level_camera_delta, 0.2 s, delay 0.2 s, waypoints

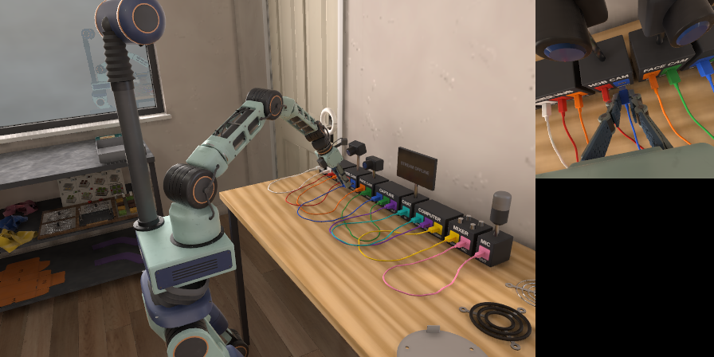R 284 632 1531, 47 86 21, 41 0 -91, 18. Base. Camera 685, -2 36 93, 100 6 0

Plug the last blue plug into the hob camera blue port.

R514499505501500501483 B500500500
